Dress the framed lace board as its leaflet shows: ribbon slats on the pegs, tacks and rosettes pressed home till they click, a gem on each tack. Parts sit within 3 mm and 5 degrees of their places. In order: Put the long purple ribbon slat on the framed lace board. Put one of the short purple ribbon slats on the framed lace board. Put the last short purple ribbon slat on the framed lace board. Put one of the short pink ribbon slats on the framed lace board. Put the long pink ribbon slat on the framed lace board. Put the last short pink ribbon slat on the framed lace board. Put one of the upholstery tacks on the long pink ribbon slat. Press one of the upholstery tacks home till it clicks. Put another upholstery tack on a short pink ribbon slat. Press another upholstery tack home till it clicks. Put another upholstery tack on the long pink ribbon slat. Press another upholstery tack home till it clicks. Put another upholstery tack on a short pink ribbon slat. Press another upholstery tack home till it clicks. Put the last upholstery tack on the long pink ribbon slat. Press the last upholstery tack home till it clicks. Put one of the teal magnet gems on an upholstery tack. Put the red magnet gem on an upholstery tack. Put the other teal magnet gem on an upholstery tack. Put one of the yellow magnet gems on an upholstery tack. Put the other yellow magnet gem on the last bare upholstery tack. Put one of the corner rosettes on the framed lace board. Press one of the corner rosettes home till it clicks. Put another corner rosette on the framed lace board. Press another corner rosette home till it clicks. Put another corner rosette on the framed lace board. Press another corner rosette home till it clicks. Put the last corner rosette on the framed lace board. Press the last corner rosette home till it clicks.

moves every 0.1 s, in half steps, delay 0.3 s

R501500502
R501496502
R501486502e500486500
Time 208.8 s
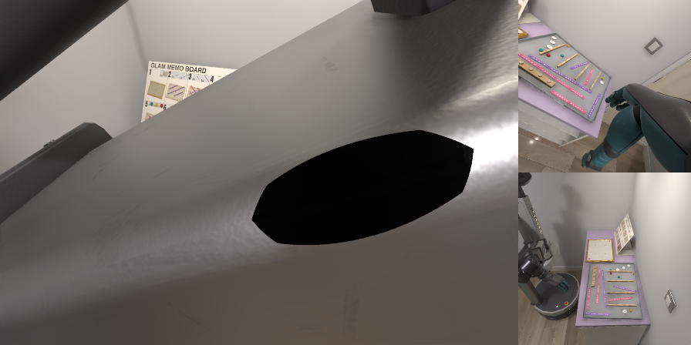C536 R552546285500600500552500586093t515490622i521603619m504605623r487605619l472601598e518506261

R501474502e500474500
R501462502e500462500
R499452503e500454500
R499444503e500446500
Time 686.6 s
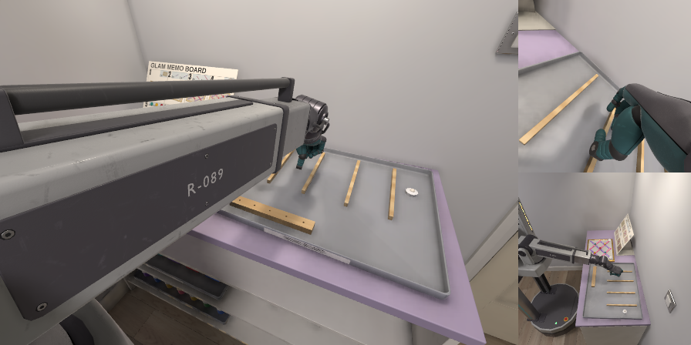C536 R535602400499600501539500592019t517521605i517575605m507536586r491531579l482532570e516546352

R612500468499526498500
R612500468499526498500
R609500467499526498500
R607502468499524498500
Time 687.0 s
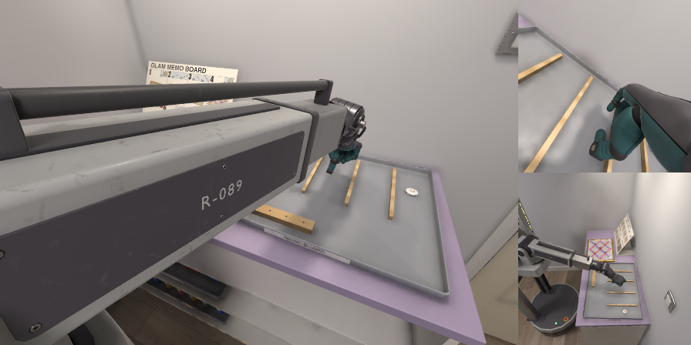C536 R558602393499600501554500584019t517521605i517575605m507536586r491531579l482532570e531546349

R610502469499524498500
R610500469499526498500
R607500468500526500500
R600504471499524498500
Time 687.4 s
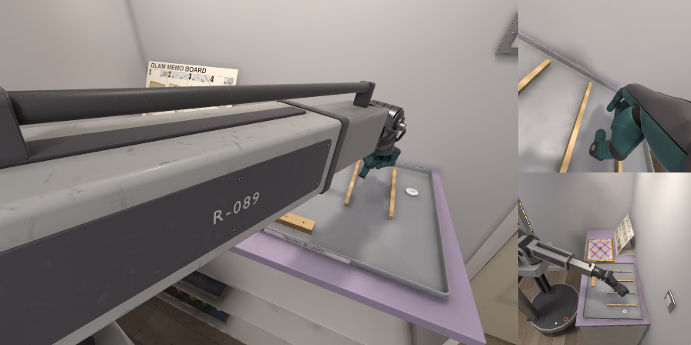C536 R580602387500600501569500573019t517521605i517575605m507536586r491531579l482532570e547546346

R587510475499520498500
R555526487499512498500
R524538496
R504530501
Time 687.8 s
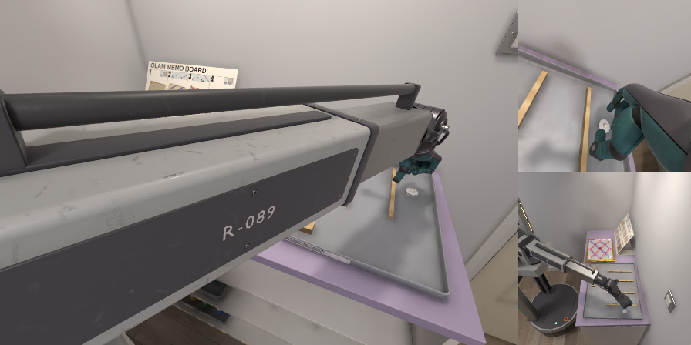C536 R602602380499600501580500559019t517521605i517575605m507536586r491531579l482532570e564547345

R500514500
hold
hold
hold
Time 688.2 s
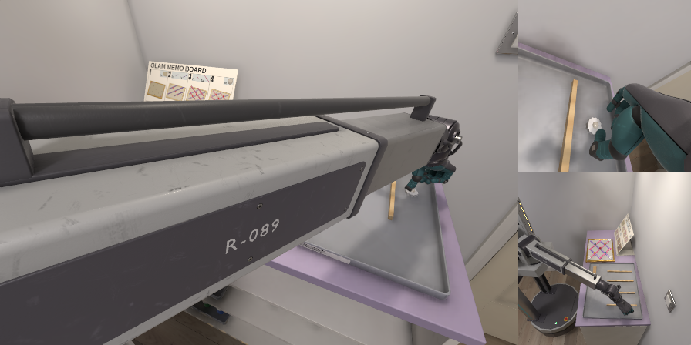C536 R610608378500600500583500555019t517521605i517575605m507536586r491531579l482532570e570552344

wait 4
R500512500
R498522501
R499528503
R499528503
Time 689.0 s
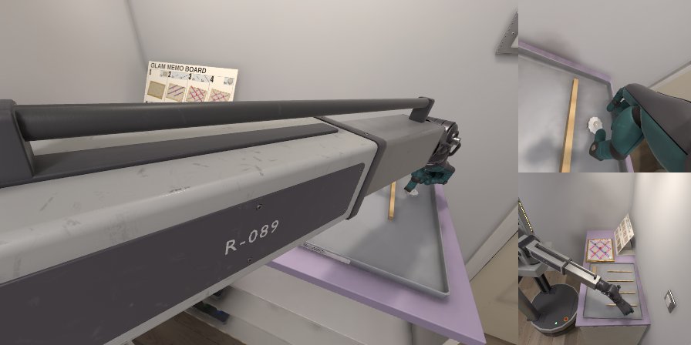C536 R610608378500600500583499555019t517521605i517575605m507536586r491531579l482532570e569552344

R500524500
R500518500
R500512500
R500508500
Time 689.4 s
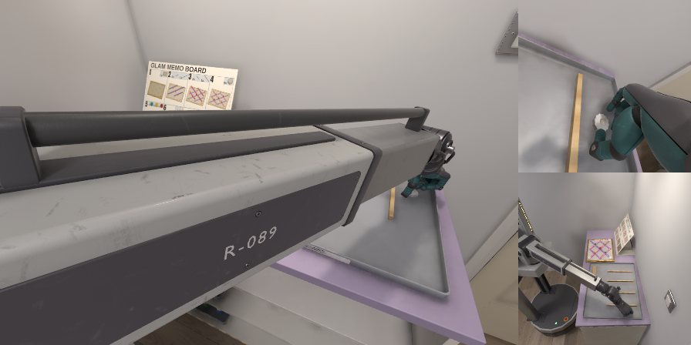C536 R609614378500600500583500555019t517521605i517575605m507536586r491531579l482532570e569557345

R500504500
hold
hold
Rt500503499i500497500
Rt501505499i501495500
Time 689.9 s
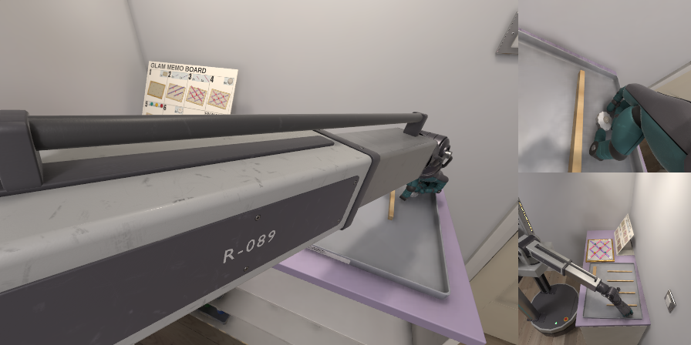C536 R609616378501600501583499555019t517521605i517575605m507536586r491531579l482532570e569559345

hold
R500504500t501504500i501495500
Rt500502500i500495500
Ri500495500
Rt500501500
Rt500498500i500499500
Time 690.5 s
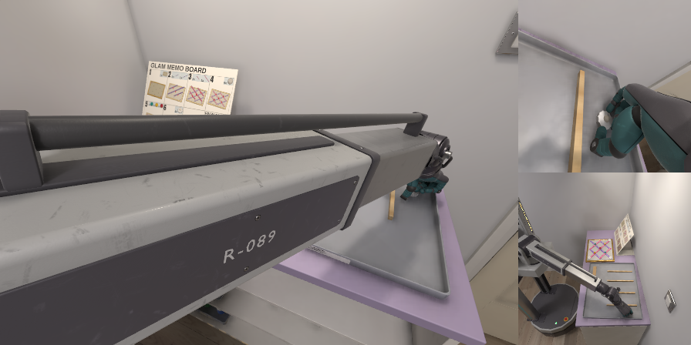C536 R609616378501600501583499555013t518526604i517572605m507536586r491531579l482532570e569559345

Rt500501499i501497499m500499499r500499498l501500499
Rt500502498i501496498m500498496r501499496l501499496
Rt500503499i501495499l502499496
Rt500503499m500498496r500499496l502499496
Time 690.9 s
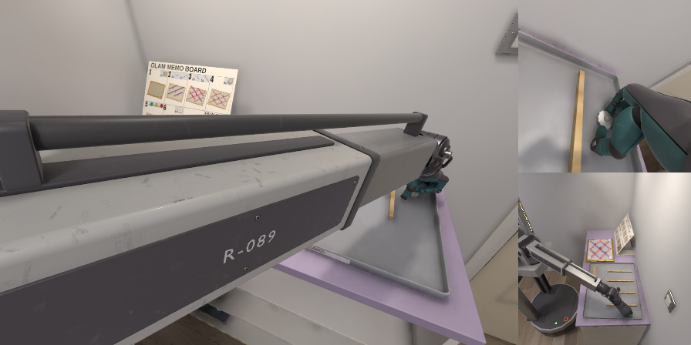C536 R609616378501600501583499555012t518526604i517570605m507536586r491531579l482532570e569559345

Rm500498496r500499496l501499496
Rm500499496r500499496
Ri500496499m500499496r500499496l501500497
R500500500i500495499m500499496r500499496
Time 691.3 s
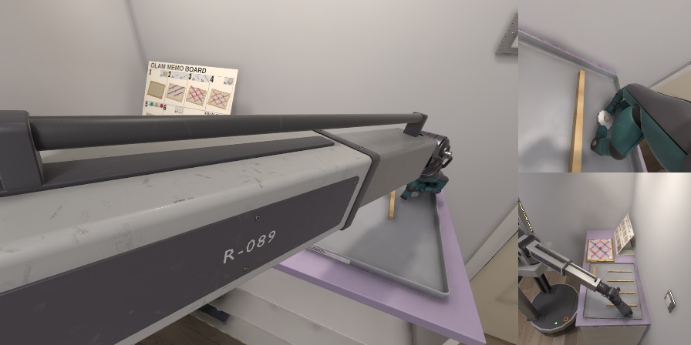C536 R609616378501600501583499555009t517527604i518569605m507534582r492530575l484531565e569559345

R500496500m500499496r500499496l500500498
R500490500
R500484500t501504499m500500497r500500496l500501499
R500480500
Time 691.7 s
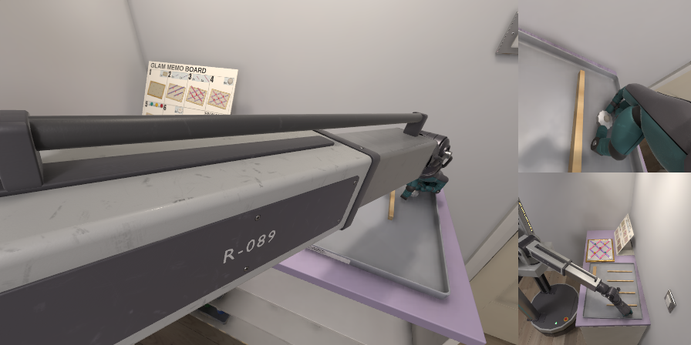C536 R609616378500600500583499555008t517527604i517568605m507533577r492529570l484530561e569559345

R501476502
R499462503
R496444501r500500497
R475442502498490501500
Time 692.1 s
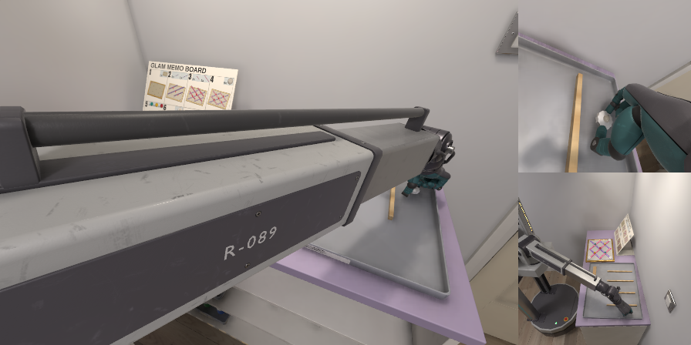C536 R609612378500600500583500555008t518527604i517568605m507532573r492529568l483531559e569557345

R439462507500476500500
R410486509500466500500
R400496510501462502500
R396500512501462502500
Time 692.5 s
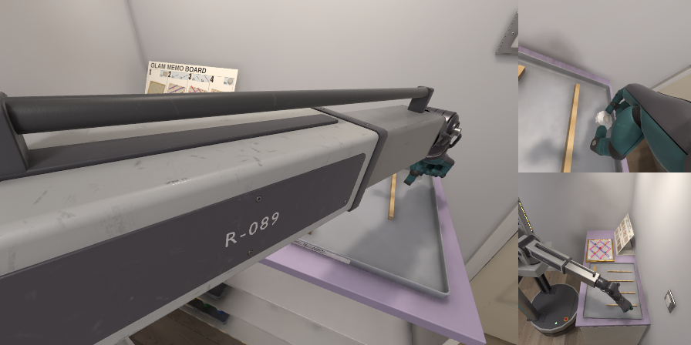C536 R605602379500600500581500559008t518527604i517568605m507532573r492529567l483531559e567548344

R398502511501462502500
R398502511501460502500
R398502511501460502500
R395502510501462502500
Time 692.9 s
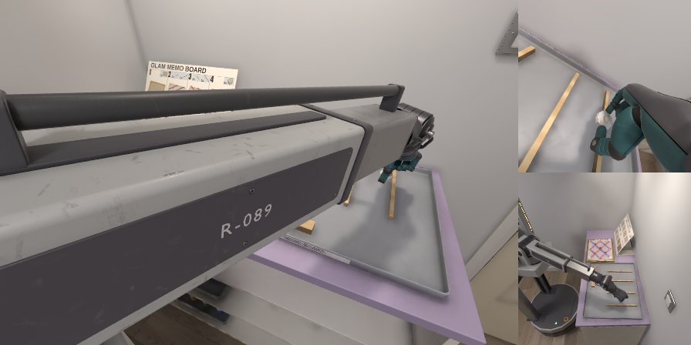C536 R584601381501600500563499578008t518527604i517568605m507532573r492529566l483531559e554546341

R395502510499462503500
R398502511499460503500
R396502512501460502500
R396502512501460502500
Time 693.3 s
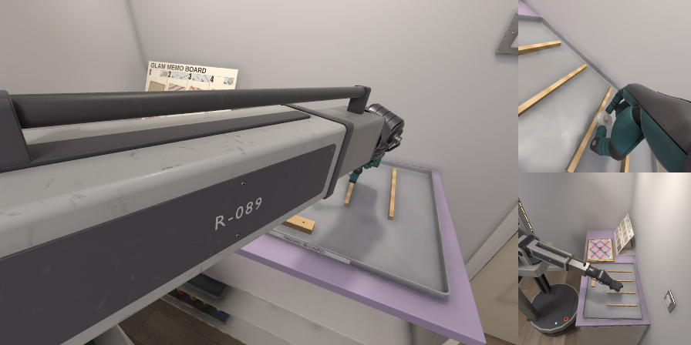C536 R563601382501600500539500592008t518527604i517568605m507532573r492529566l483531559e540546338

R398500511501462502500
R398500511501462502500
R398502511501460502500
R398502511501460502500
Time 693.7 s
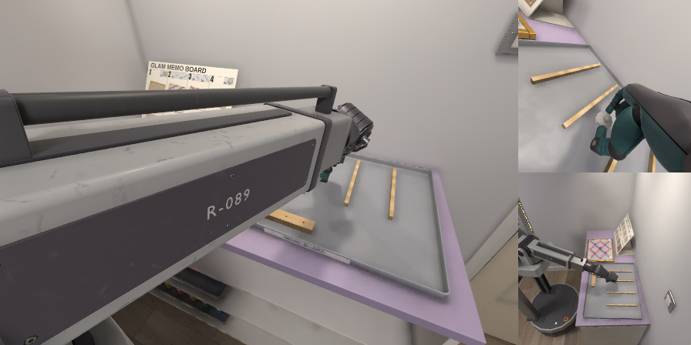C536 R541601384501600500512500599008t518527604i517568605m507532573r492529566l483531559e527545338

R398502511499460503500
R398502511499462503500
R398502511501462502500
R396502512501460502500
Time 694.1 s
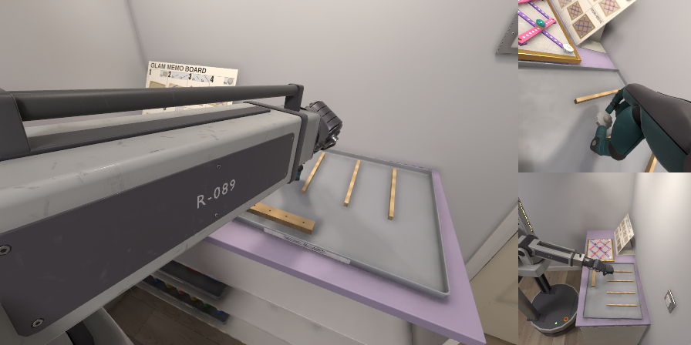C536 R520601386501600500484500599008t518527604i517568605m507532573r492529566l483531559e516545339

R398502511499460503500
R398500511499462503500
R398500511501462502500
R398502511501460502500
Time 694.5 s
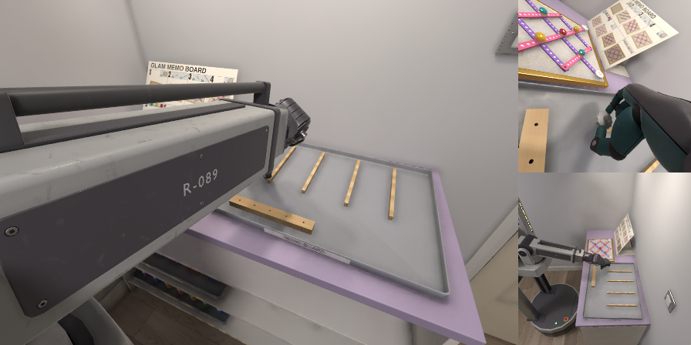C536 R498601388501600500457500590008t518527604i517568605m507532573r492529566l483531559e503545342

R398502511499460503500
R398502511499462503500
R398500511501462502500
R398500511501462502500
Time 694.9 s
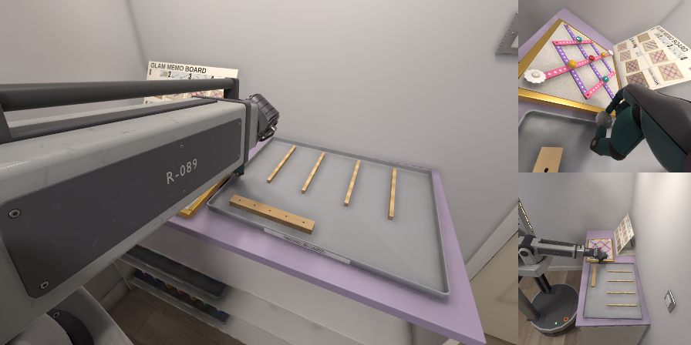C536 R477601390501600500434500575008t518527604i517568605m507532573r492529566l483531559e491545348

R398500511499460503500
R398502511499460503500
R398502511501462502500
R398500511501462502500
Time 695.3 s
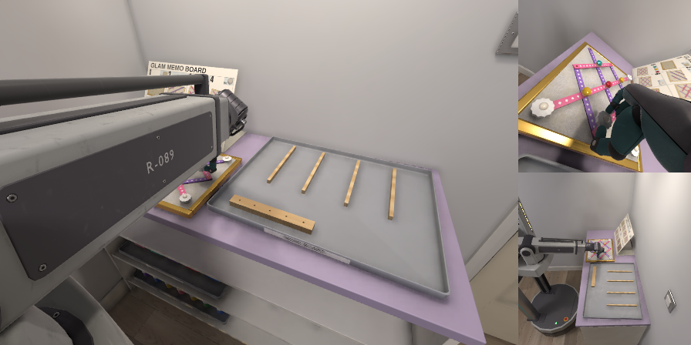C536 R455601392501600500416501555008t518527604i517568605m507532573r492529566l483531559e477545355

R398500511499462503500
R398500511499460503500
R398500511501460502500
R398500511501462502500
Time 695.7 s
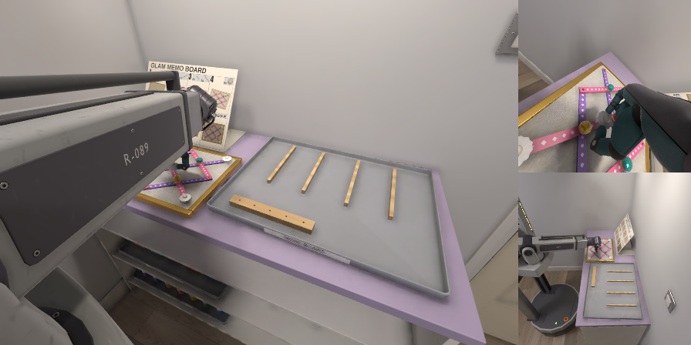C536 R434601394501600500404501529008t518527604i517568605m507532573r492529566l483531559e462545364

R398500511499462503500
R396500512499462503500
R398500511501462502500
R402500512501464502500
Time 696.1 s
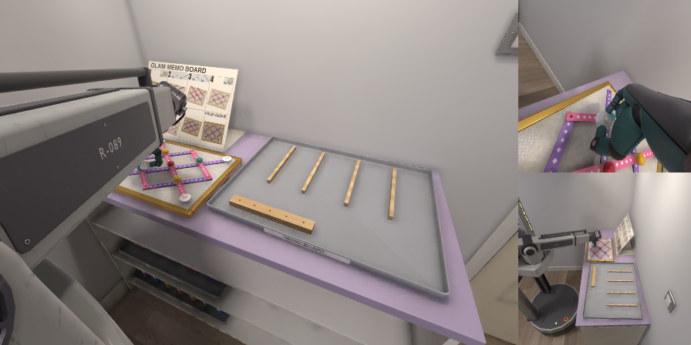C536 R412601396501600500400501502008t518527604i517568605m507532573r492529566l483531559e445545373

R410498509500466500500
R431508508498474501500
R460526506499484503500
R484532504
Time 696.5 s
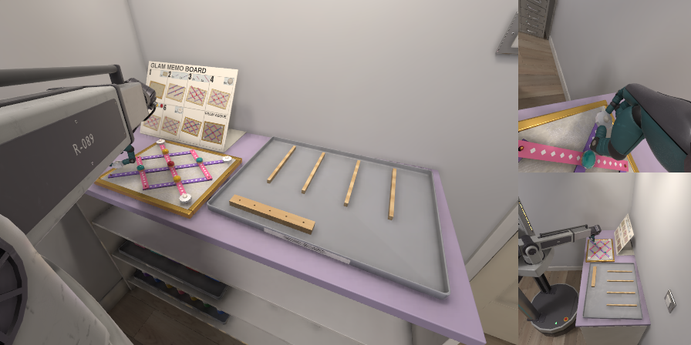C536 R391601398501600500403501475008t518527604i517568605m507532573r492529566l483531559e425546383

R498518501501498502500
R502504499
hold
hold
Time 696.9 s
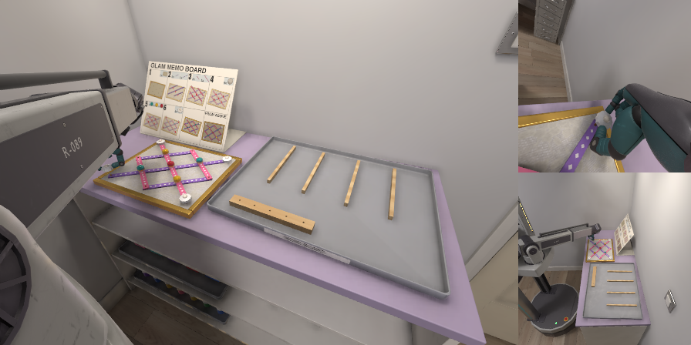C536 R383606398500600500406500465008t518527604i517568605m507532573r492529566l483531559e415550388

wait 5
R504504501t499504498
R504510501
R504514501
R504514501
R504510501
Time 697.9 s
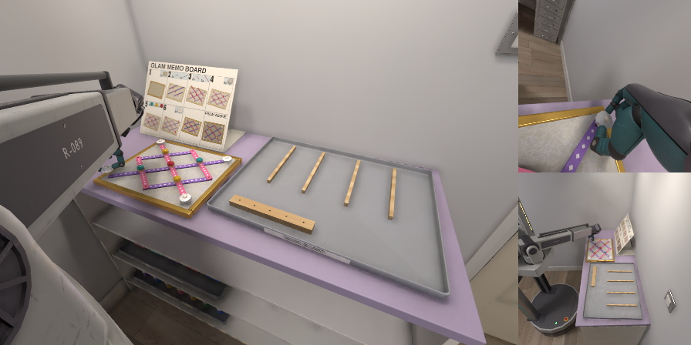C536 R383606398500600500406500465008t518527604i517568605m507532573r492529566l483531559e415551388

R503508501
R503506501
R502506499
R502504499
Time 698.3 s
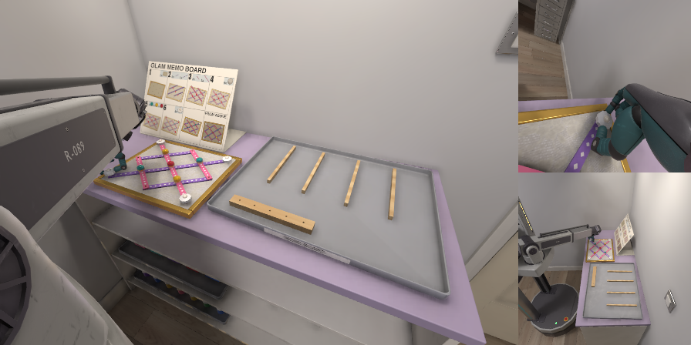C536 R383609398500600500406500465008t517527604i517568605m507532573r492529566l483531559e415553388

hold
R503502501
hold
hold
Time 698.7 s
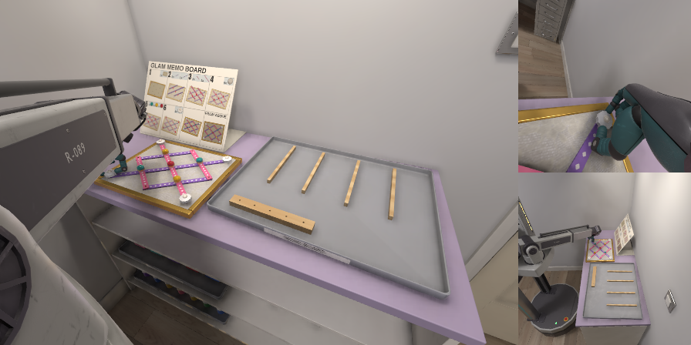C536 R383611398500600500406500465008t517527604i517568605m507532573r492529566l483531559e415554388

hold
Rt500502499i500498499r500500499l501500500
Rt501500500i500499500r500500501l499500500
Rt500499500i500501500r499500500l500500501
Rr500500499l500500501
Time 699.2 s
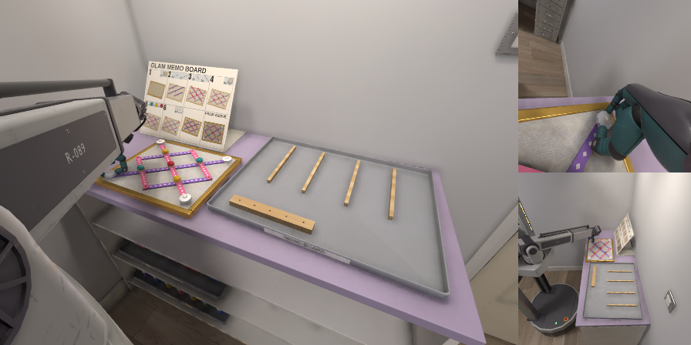C536 R383611398500600500406500465008t517527604i517568605m507532573r492529566l483531559e415554388

Rt499498500i500501500r500500499l501500500
Ri500501500
Rt499496500i499503500
Rt500497500m500500502r500500501l500500502
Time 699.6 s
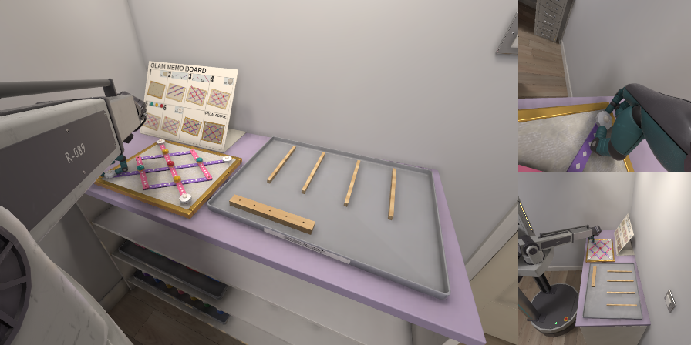C536 R383611398500600500406500465010t517526604i517569605m507532573r492529567l483531559e415554388

Rt500498500i500502500m500501507r500501504
Rm500503509r499501506l500501508
Rm500503509r499501506l500501506
Rm499502507r499502507l499501505
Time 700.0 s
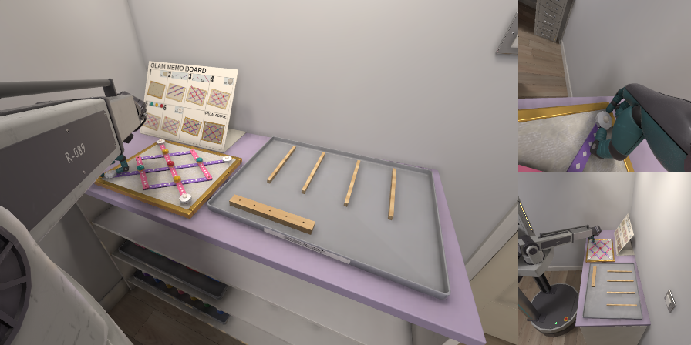C536 R383611398500600500406500465014t516523604i517572606m507532573r492529567l483531559e415554388

Rm499501505r500501503
Rr500501503l500501502
Rm500501501l500501505
R503496501
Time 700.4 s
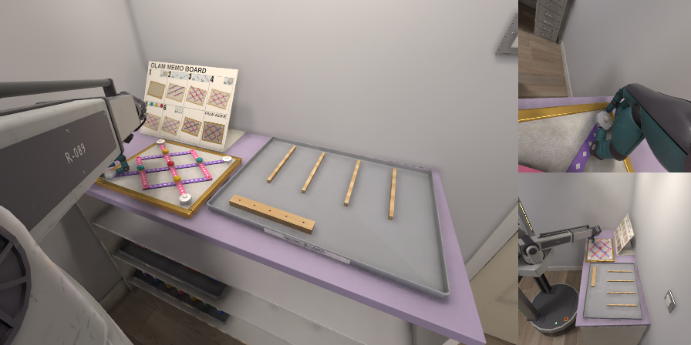C536 R383611398500600500406500465016t517522604i517573606m507535584r491530575l482532565e415554388

R502490499l500500503
R502486499
R502484499
R503488501
hold
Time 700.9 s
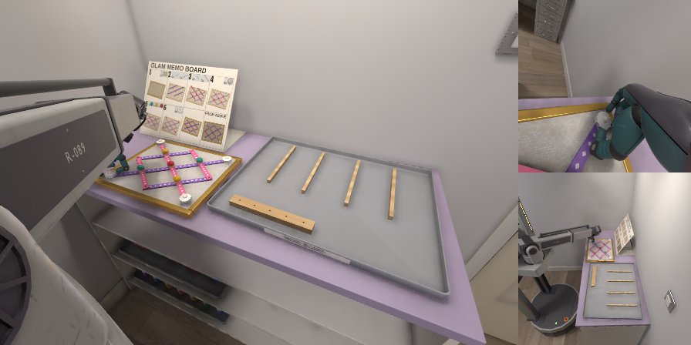C536 R383610398500600500406500465017t517522604i517573606m506536586r491531578l482533570e415554388

R503498501
Rt500501500i500498500
Rt501505500i501494500
Rt501508500i501491499
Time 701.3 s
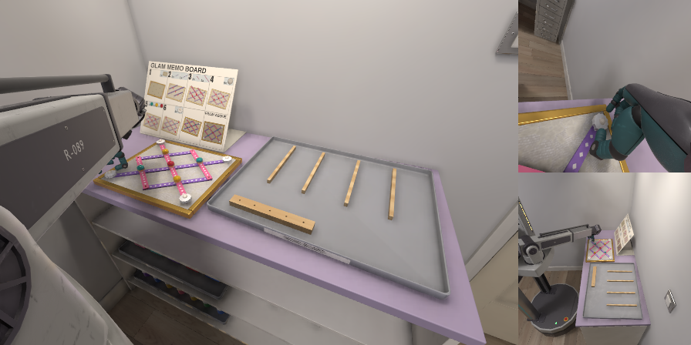C536 R383608398500600500406500465017t517522604i517573606m506536586r491531578l482532570e415552388

Rt501510500i501495500
Ri500495499
Rt500498499i500497499
Rt500503497i501491495m500499497r500499496l501499498
Rt500497500i500498500m500500501r500500499l500500501
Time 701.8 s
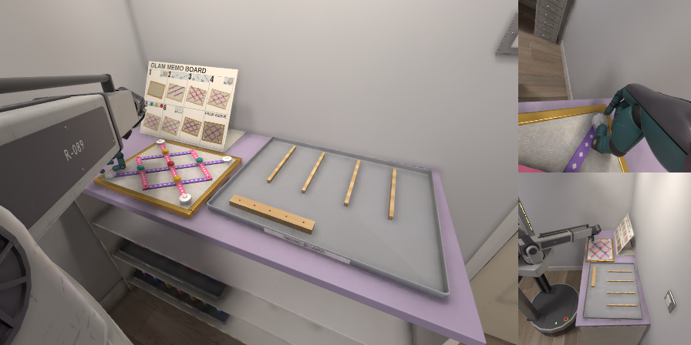C536 R383608398500600500406500465005t518531604i518565605m506536586r491531578l482532570e416552388

Rt500502501
Rt500501500i500499500m500500501l500501501
Rt501509496i502492495m500499496r500499496l501500497
Rt500501500i500501500m500501500r500500501l500500501
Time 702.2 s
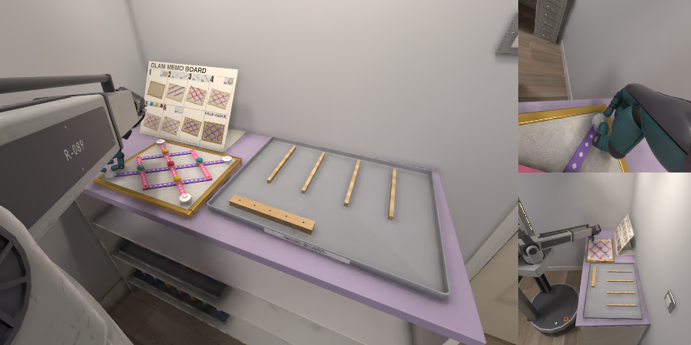C536 R383608398500600500406500465001t518532603i519560603m506536586r491531577l482532569e416552388

Ri499504502m500501501r500500501
R502500499l500501502
Rm500500501l501501501
hold
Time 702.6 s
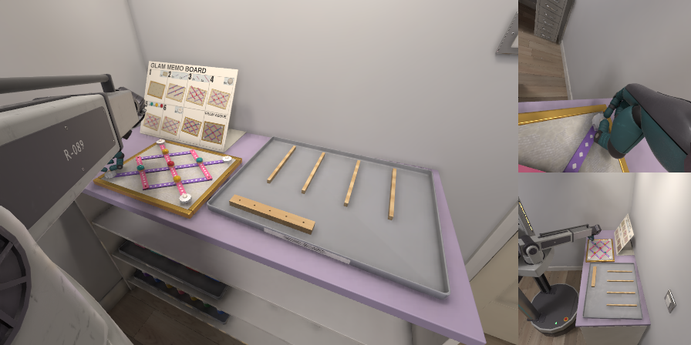C536 R383608398500600500406500465000t518536602i519558602m506536585r491531577l482532569e416552388

R503502501
R503504501
R503508501
R503508501
R502508499
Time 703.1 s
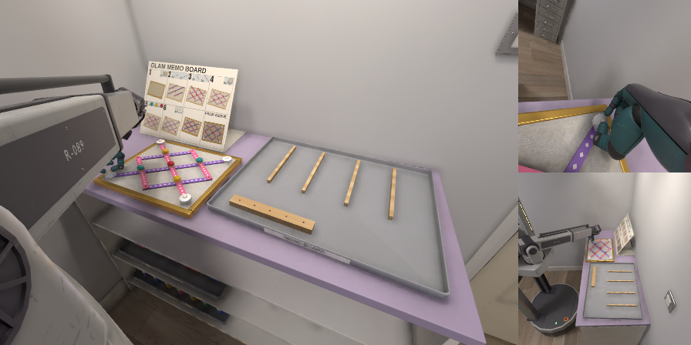C536 R383608398500600500406500465000t518534604i518562604m506536587r491531579l482533570e415552388

R502510499
R503514501
R503516501
R503516501t500499502
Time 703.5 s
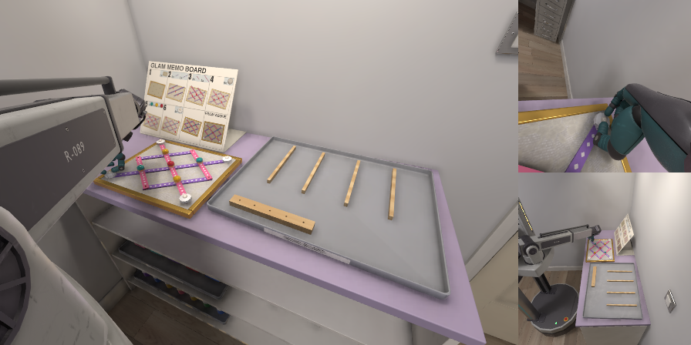C536 R383609398500600500406500465000t517534603i518562604m506536587r491531579l482533570e415553388

Rt500498503i500501502
hold
Rt500500502i500500501r500500499
Rt500503501i500497500m500499497r500499496l501499498
Rt501506499i501494498m500498496l501499496
R503508501m500498496r500499496l502499496
R503504501t501505499m500498496r500499496l502499496
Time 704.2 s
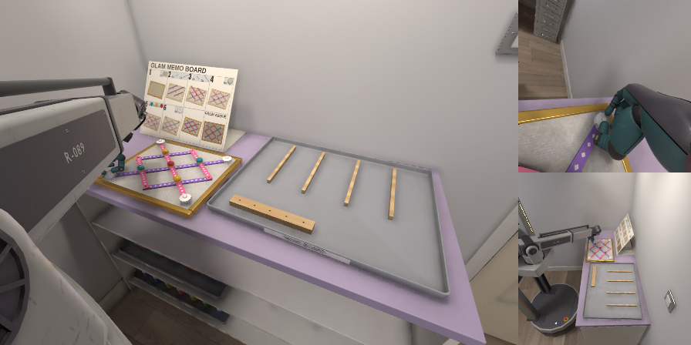C536 R383610398500600500406500465000t517535602i519562603m506536587r491531578l482533570e415554389

R502498499m500498496r500499496l502499496
R502492499t500503500i500499501m500499496r500499496l501499496
R502484499m500499496r500499496l501500497
R501476497t500501500
